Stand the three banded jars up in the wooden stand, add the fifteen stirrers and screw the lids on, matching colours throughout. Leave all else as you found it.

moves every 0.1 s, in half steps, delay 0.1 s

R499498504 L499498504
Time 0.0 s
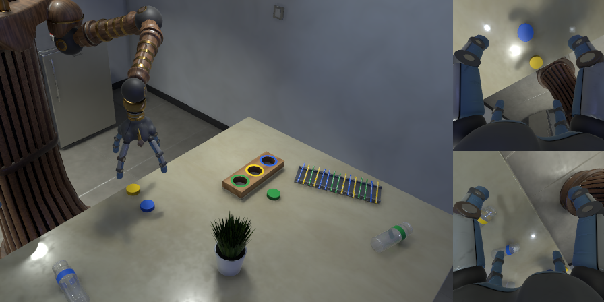C536 R332729459500600500546500589195t500390679i609500679m500609679r391500679e235678494 L438738560500600500454500411195t500610679i610500679m500390679r390500679e435643663

L499500504
Re505500497 Le500504492
Re505496497 Le503500490
R499498504e505494497 Le503496490
R499500504e505492497 Le503494488
Re503490497 Le505492489
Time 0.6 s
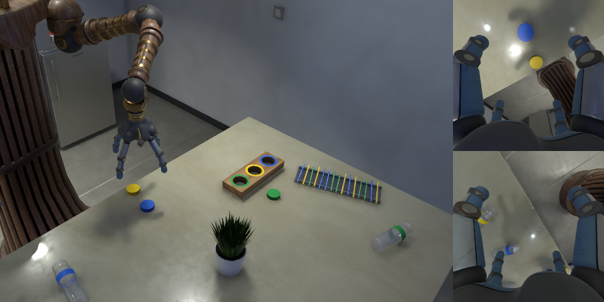C536 R332730460500600500546500589195t500390679i609500679m500609679r391500679e234676494 L438738560500600500454500411195t500610679i610500679m500390679r390500679e435641662

Re503486497 Le505488489
Re503486497 Le506488487
Re502486499 Le506488487
Re504484499 L499500504e504486486
Re504484499 Le504486486
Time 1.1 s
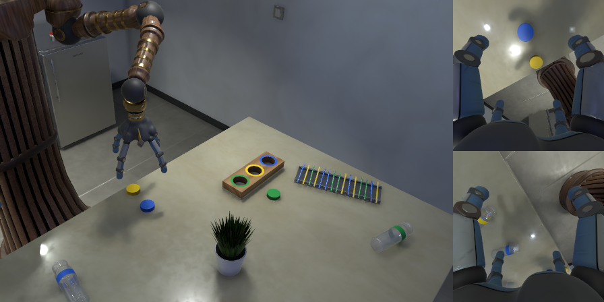C536 R332730459500600500546500589195t500390679i609500679m500609679r391500679e234671494 L438738560500600501454500411195t500610679i610500679m500390679r390500679e437636660

Re504484499 Le504488486
Re504484499 Le503488488
Re504486499 Le503490488
R499496504e505486497 Le501490488
Re507490498 Le501494490
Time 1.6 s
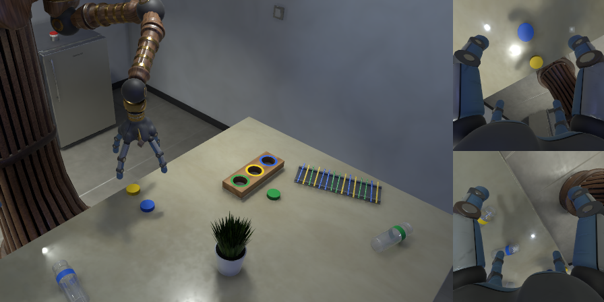C536 R332730459500600500546500589195t500390679i609500679m500609679r391500679e233667495 L438738560500600500454500411195t500610679i610500679m500390679r390500679e438631659

R499496504e507492498 L499496504e501496490
Le500498492
hold
hold
hold
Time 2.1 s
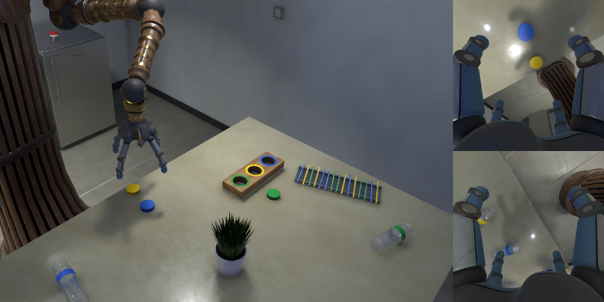C536 R332730459500600500546500589195t500390679i609500679m500609679r391500679e233665495 L438738560500600500454500411195t500610679i610500679m500390679r390500679e438630658

hold
hold
R510490509500502500500t500504500i496500500m500496500r504500500 L502486509
R525480515500506500500t500510500i490500500m500490500r510500500 L505470514
R547468525500512500500t500511500i489500500m500489500r511500500 L509450521
R570456533498516499500t500509500i489500500m500489500r511500500 L513432530e500462525
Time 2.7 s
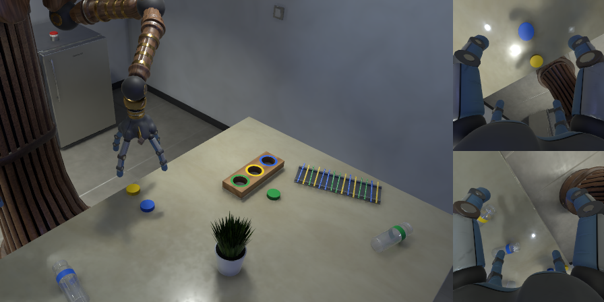C536 R336727461500600500549500587184t500398679i602500679m500602679r398500679e238664493 L439734562500600500453500411195t500610679i610500679m500390679r390500679e438626662

R591446539498520499500t500507500i489500500m500489500r511500500 L517412538e497450534
R604442538500524500500t500505500i489500500m500489500r511500500 L520396542e495446542
R610442529500524500500t500506500i489500500m500489500r511500500 L521392547e505472551
R614448516500524500500t500507500i489500500m500489500r511500500 L521390545e517504554
R613460495500524500500t500508500i489500500m500489500r511500500e619472482 L521392545e518512550
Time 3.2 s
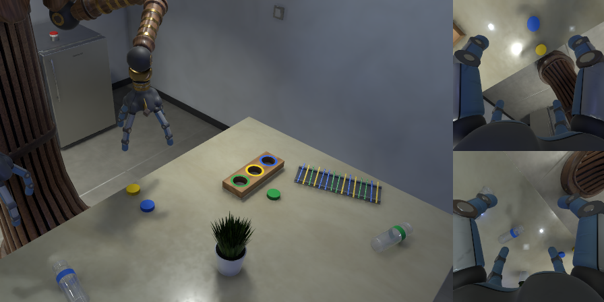C536 R366712469500600500568501573153t500411679i583500679m500583679r417500679e263655485 L445705573500600500453500412195t500610679i610500679m500390679r390500679e440615677

R606476476501524498500t500508500i489500500m500489500r511500500e615480489 L521394545e512506540
R584498450499524498500t500508500i489500500m500489500r511500500e597496494 L517406538e505498528
R558522428499524498500t500509500i489500500m500489500r511500500e579512498 L512422532e508510519
R523546413499524498500t500509500i488500500m500488500r511500500e554524500 L507442522e506512508
R493566407498524499500t500509500i495500500m500495500r505500500e529534499 L504466516
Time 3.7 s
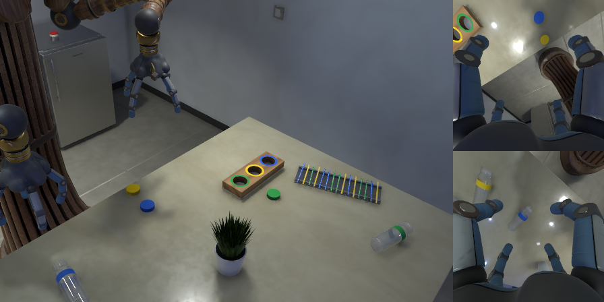C536 R387714454500600501583500555122t500424679i566500679m500567679r433500679e286654483 L449683582500600499453500412195t500610679i610500679m500390679r390500679e442615687

R466578410496526499500t500509500i495500500m500495500r505500500e506540500 L502484509
R450582416496524499500t500511500e489542501
R436584423496524499500t500505499i489500498m500489498r510500498
R427584431496524499500t500501500i499500500m500499500r501500500
R419586437498526499500t500503499i498500499m500498499r503500499
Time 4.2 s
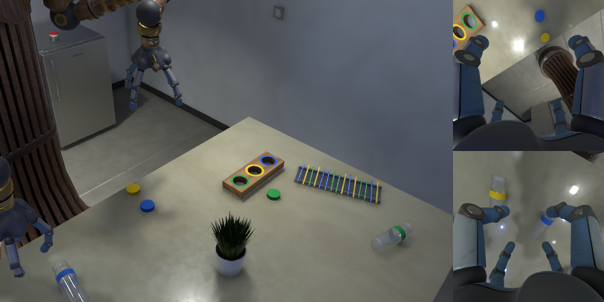C536 R374736431500600501594500534102t500435679i557500678m500558678r442500678e283665483 L450681582500600500454500411195t500610679i610500679m500390679r390500679e441615687

R416582443498524499500t500503500i504500500m500504500r496500500e472544505
R422574450498522499500i503500500m500503500e476538506
R434562462496518499500e482534504
R453544475498512499500e491522504
R471524486498508501500e501512502
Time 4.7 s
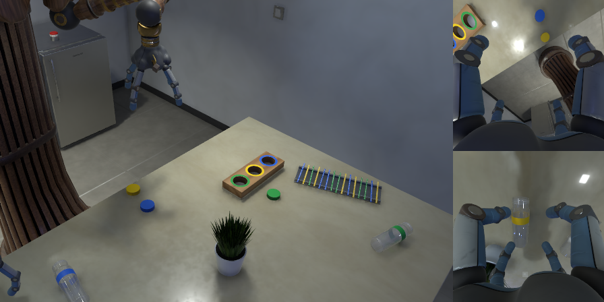C536 R357754419500600501599499517103t500438679i561500679m500561679r438500678e275674485 L450681582500600500454500411195t500610679i610500679m500390679r390500679e441615687

R485510496
hold
hold
hold
hold
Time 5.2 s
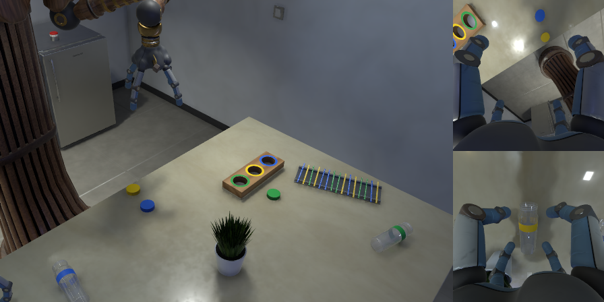C536 R354757417500600500599500515104t500438679i562500679m500562679r438500678e274675485 L450681583500600500454500411195t500610679i610500679m500390679r390500679e441615687

hold
R498494506 L497498505
L496496507
R498494506 L498496508
hold
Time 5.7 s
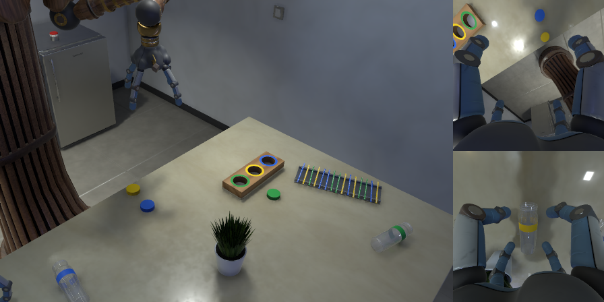C536 R354756418500600500599500515104t500438679i562500679m500562679r438500678e274675485 L450680583500600500454500411195t500610679i610500679m500390679r390500679e441615688

hold
hold
R500512500501502498500
R502530499
R504552499500502500500
R504562499t500503500i498500500m500498500r502500500
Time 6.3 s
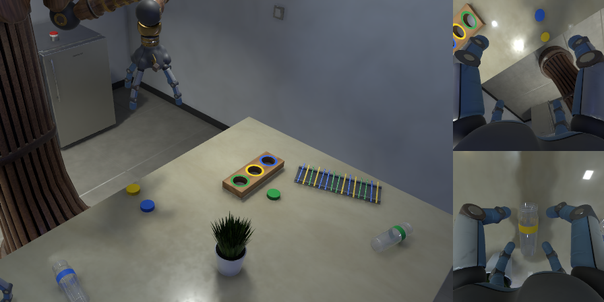C536 R355763417500600500599500513104t500438679i562500679m500562679r438500678e276679486 L449680583500600500454500411195t500610679i610500679m500390679r390500679e441615688

R502554501t500508500i492500500m500492500r508500500
R499534502t500511500i488500500m500488500r511500500
R497514503t500502500i497500500m500497500r503500500
R497500503t500509498i488500497m500488497r512500498
Rt500503500i497500500m500497500r503500500
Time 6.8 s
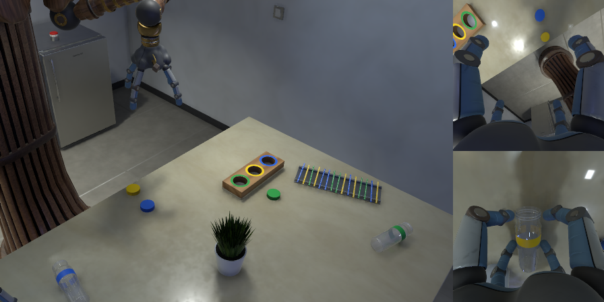C536 R355772416500600500599500513085t500448678i552500678m500552678r447500678e278684487 L450680583500600500454500411195t500610679i610500679m500390679r390500679e441615688

Rt500505501i495500501m500495501r505500501
Rt500507501i493500502m499504501r496501501
Rt500511500i489500500
Rt500502499i497500499m499494499r505501499
Rt500507496i488499494m499481495r518500495
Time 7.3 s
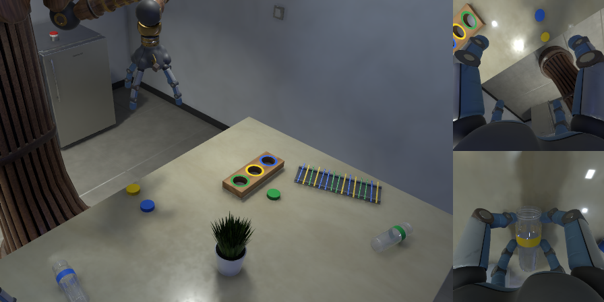C536 R355772416500600500599500513075t500457679i544502679m500552679r448500679e278684487 L450681583500600500454500411195t500610679i610500679m500390679r390500679e441615688

Rt500514493i478497490m500471491r529500491
Rt500518492i474497488m499472489r529502489
Ri476496490m496476491r525505491
Ri477494490m494478491r522507491
Ri477492490r522508491
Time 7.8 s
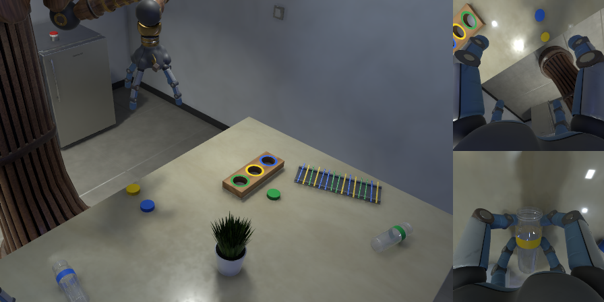C536 R355772416500600500599500513065t500459677i541503677m504543677r456495677e278684487 L450680583500600500454500411195t500610679i610500679m500390679r390500679e441615688

Rm493478491
R499494504i477491490r522509491
R499486504e513492497
R501474504501502498500i477489490m492478491r522510491e509484496
R514458508501506496500
R532444513500510494500i477488490m491478491
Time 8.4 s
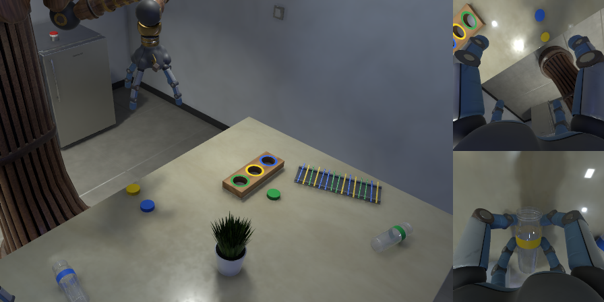C536 R357767417501600500599499511065t500459677i541502677m505543677r456495677e278681486 L450680583500600500454500411195t500610679i610500679m500390679r390500679e441614688

R558436522501518488500
R581436532505524483500t501515494i477487490r522511491
R598442544505530481500e533494498
R604450552506534479500t501515494i477485490m490478491r522512491e533500498
R608458562508534477500e531508502
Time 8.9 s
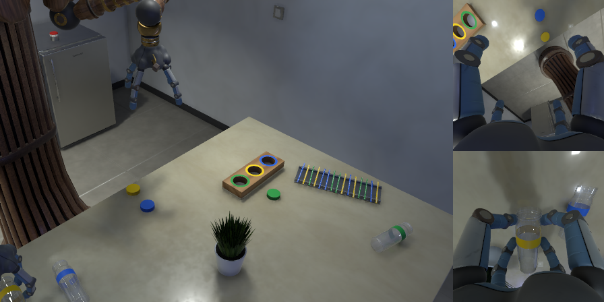C536 R380752426516599501598484487065t500459677i541502677m505543677r456496677e282678485 L450681583500600500454500411195t500610679i610500679m500390679r390500679e441614688

R606464569511532476500e528514503
R603468573511532476500t501515494i478484490m489478491r522513491e526518505
R602470577512532476500e530524506
R603474581514532477500e535528507
R601476580514532477500e535530509
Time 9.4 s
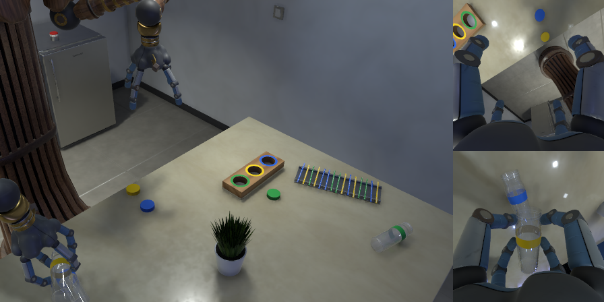C536 R410744445537593504583468455065t500459677i541501677m505543677r456496677e288683486 L449681583500600500454500411195t500610679i610500679m500390679r390500679e441615688

R600476584516532477500t501515494m487478491e536534512
R599480586518530478500e540534513
R597480586519528476500e542534513
R597482588521528476500t501515494r522514491e541536517
R596484590523528477500t501515494m486478491e549538519
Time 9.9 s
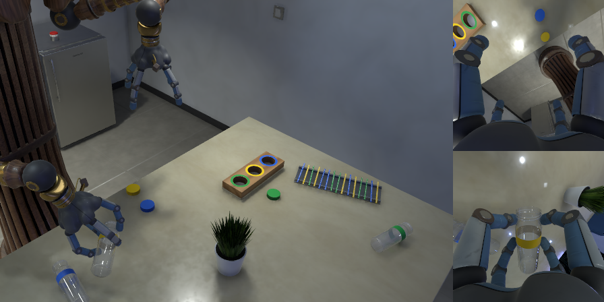C536 R438738468556582505559464428065t500458677i541501677m505543677r456496677e297691489 L450680583500600500454500411195t500610679i610500679m500390679r390500679e441614688

R596486591522528479500t501515494r522515491e550540523
R594486591522526479500t501515494e555542527
R593486593523526477500t502515494e556544529
R593490595525524478500t502515494m485478491e559546534
R593490595526524478500t502515494r522515491e562546539
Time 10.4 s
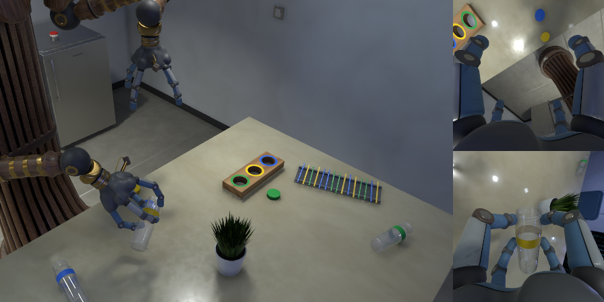C536 R468734495574567507530477408065t500459677i541501677m505543677r456496677e310701496 L450681583500600500454500411195t500610679i610500679m500390679r390500679e441615688

R590490596526522478500t502515494e564548546
R590492598529522477500t502515494m484478491r522516491e565552552
R590494598529520477500t502515494e568550557
R590494598528520479500t502515494e570550564
R587496600530518479500t502515494e570548570
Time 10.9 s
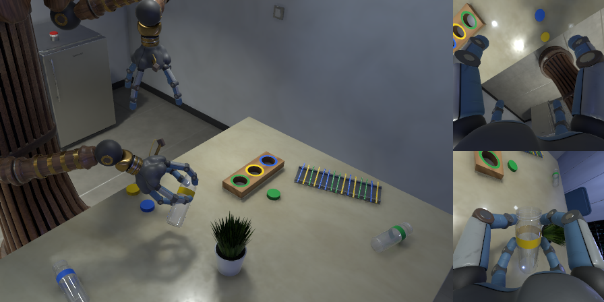C536 R491732518585552508510498401065t500459677i541501677m504543677r456496677e327714510 L450681583500600500454500411195t500610679i610500679m500390679r390500679e441614687

R587498602531516477500t502515494m483478491e570548579
R585498603531516477500t502515494e569546584
R582500604531516477500t502515493m483478490r523517490e569542591
R582500606533514478500t502515494e569536599 L497498503
R579502608533512478500t502515494e569530605
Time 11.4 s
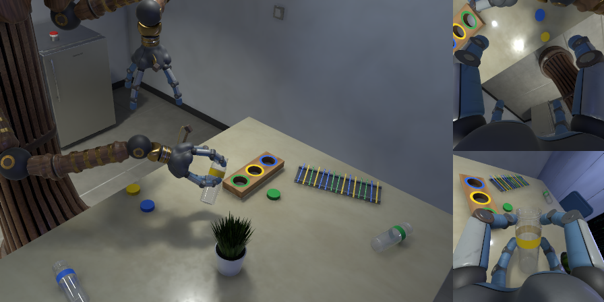C536 R515731546595531509499529404065t500459677i541501677m504544677r455496677e345725532 L450680583500600500454500411195t500610679i610500679m500390679r390500679e441614688

R575504607532510480500t502515494m482478490e567524609
R570506603532510480500t502515494r523518490e563516606
R560508601530508481500t502515494e555510604
R551510598527506482500t502515494e551508606
R543510594527506482500t502514494e545504611
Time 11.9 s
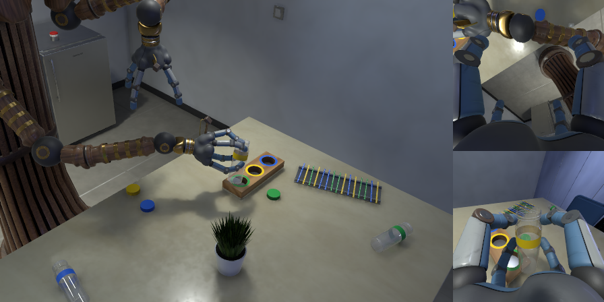C536 R536732576599511509501559419065t500459677i541501677m504544677r455496677e360730559 L450681583500600500454500411195t500610679i610500679m500390679r390500679e441614688

R538512591527504482500t502514494m481477490
R528514582523504485500t502515494
R516512558515504491500t502515494r523519490
R505510535509502496500t502514494
R499502512t502514494
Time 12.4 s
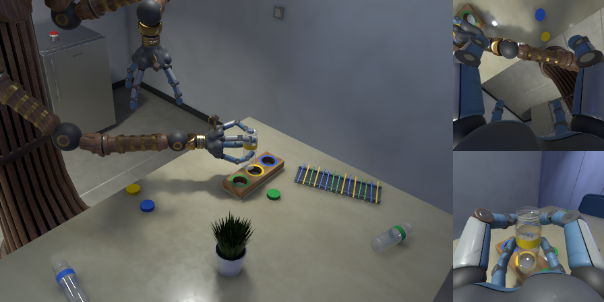C536 R542734592600501508505571430065t500459677i541501677m504544677r455496677e366730581 L450681584500600500454500411195t500610679i610500679m500390679r390500679e441614688

Rt502514494
Rt502514494
Rt502514494
Rt502514494
Rt502514494
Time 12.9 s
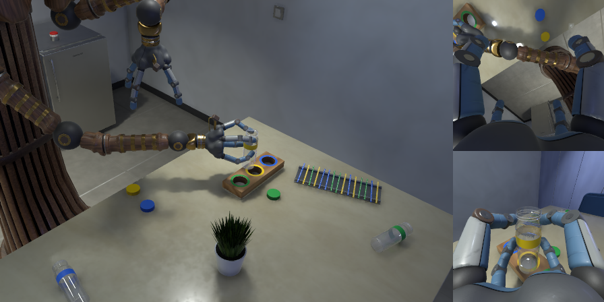C536 R542734592600500508505571430065t500459677i541501677m504544677r455496677e366730581 L450681583500600500454500411195t500610679i610500679m500390679r390500679e441614688

R494496498t502515494
R493496496t502515494
R495496497501500498500t502514495
R496496499t502514494
Rt502515494
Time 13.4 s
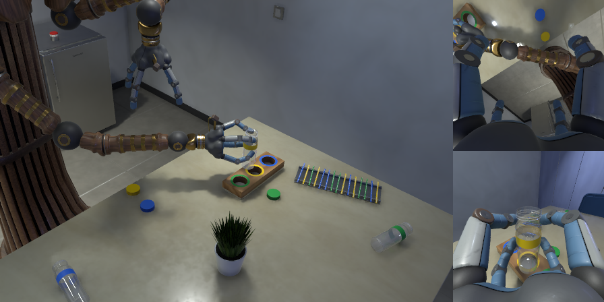C536 R542734591600500508506571430065t500458677i541501677m504544677r455496677e366730581 L450681583500600500454500411195t500610679i610500679m500390679r390500679e441614688

Rt502515494
R506500502499500498500t502515494
R518502503498500493500t502515494
R522510504498500491500t502515494
R518522503500500492500t502515494
R508534500t502515494
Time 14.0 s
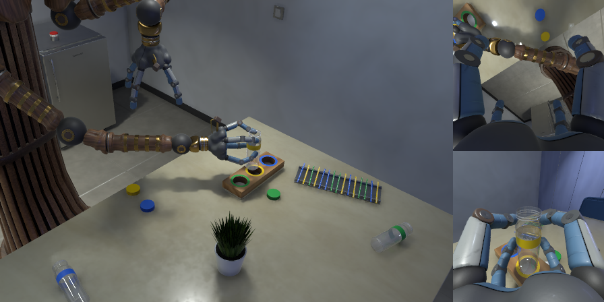C536 R546736592600495508509570429065t500459677i541501677m504544677r455496677e373722583 L450681584500600500454500411195t500610679i610500679m500390679r390500679e441614688

R498540499t502515494
R494536500t502515494
R492524500t502515494
R492510500t502515494
R489500501t502515494
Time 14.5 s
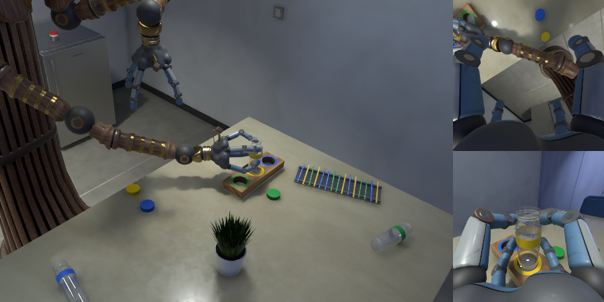C536 R548746592599493508510570429065t500459677i541501677m504544677r455496677e379713588 L450680584500600500454500411195t500610679i610500679m500390679r390500679e441614688

Rt502515494
Rt502515494
Rt502515494
Rt502515494
Rt501508497i487492495m490487495r514510495
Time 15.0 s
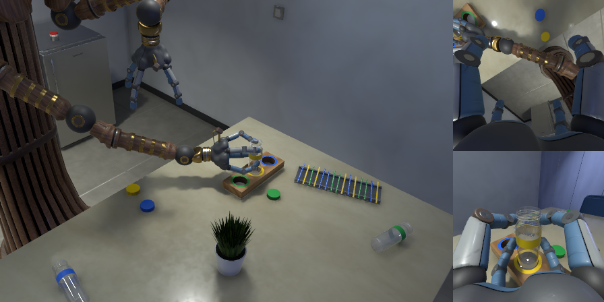C536 R548746592600494508510570429066t500458677i541501677m504544677r455496677e379714587 L450681584500600500454500411195t500610679i610500679m500390679r390500679e441614688

Rt500501500i499499500m499499500r501501500
Rt500499500i501500500m500501500r499500500
Rt500498500i501499500m500501500r499501500
Rt500498500i502498500m499501500r498501500
Rt500498500i502498500m499502500r498501500
Rt500490500i510498500m497509500r491503500
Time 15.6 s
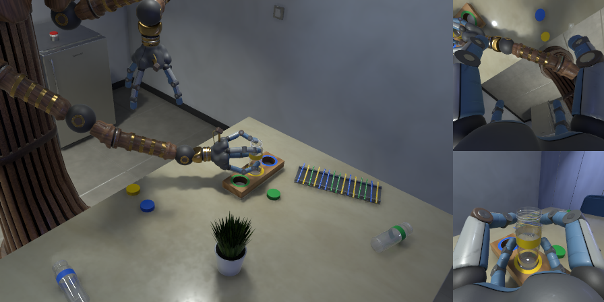C536 R548746592600494508510570429072t500455678i545502677m505547678r452496678e379714587 L450681584500600500454500411195t500610679i610500679m500390679r390500679e441614688

Rt500484501i516498501m496515501r486504501
Rt500488501i513499501m497510501r489503501
Rt500495501i507499501m498505501r496502501
hold
hold
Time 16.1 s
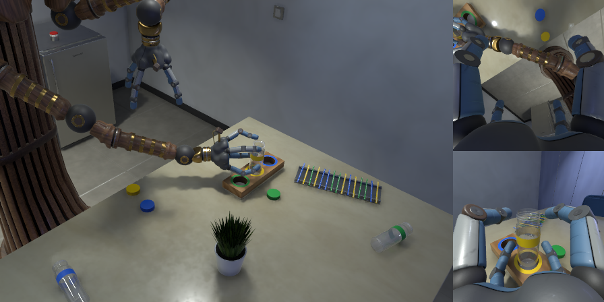C536 R548746592600494508510570429098t500441679i559500679m501559679r441500679e379714587 L450681584500600500454500411195t500610679i610500679m500390679r390500679e441614688

hold
hold
hold
hold
hold
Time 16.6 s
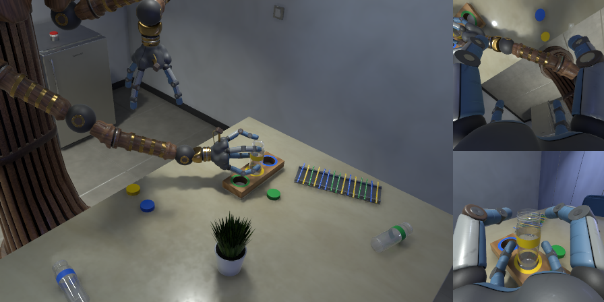C536 R548746592600494508510570429098t500441679i559500679m500559679r441500679e379714587 L450681584500600500454500411195t500610679i610500679m500390679r390500679e441614688

hold
hold
hold
hold
R482496499
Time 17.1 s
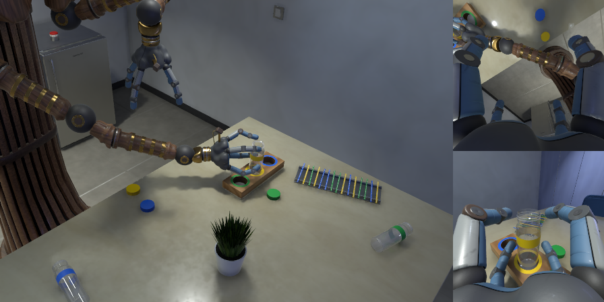C536 R548746592600494508510570429098t500441679i559500679m500559679r441500679e379714587 L450681584500600500454500411195t500610679i610500679m500390679r390500679e441614688

R468496498
R452496494498500499500
R445494490496500501500
R441496487493498502500t500497500i503500500m500503500r497500500
R435496472488498505500
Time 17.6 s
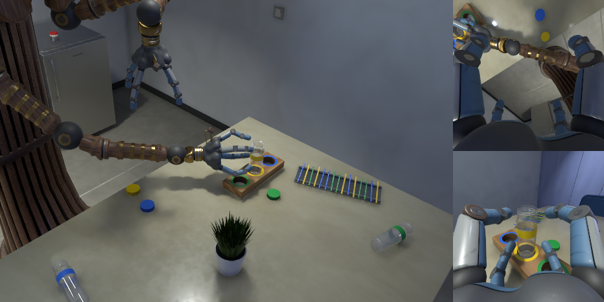C536 R535746589600497508508567426100t500440679i560500679m500560679r440500679e362734580 L450680583500600500454500411195t500610679i610500679m500390679r390500679e441614688

R428498460483500510500
R426498450477498515500
R428498442473496518500e445522427
R431500434470496519500e449514433
R432500437468494519500e455506428
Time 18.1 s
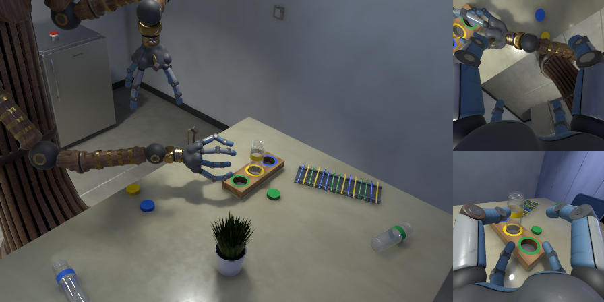C536 R518747575599512508500550413103t500439679i562500679m500561679r439500679e343746565 L450680583500600500454500411195t500610679i610500679m500390679r390500679e441614688

R431500432468492520500
R428502427465490524500
R422500417462490525500
R418500412462486527500e458480416
R414500409461484529500e459470411
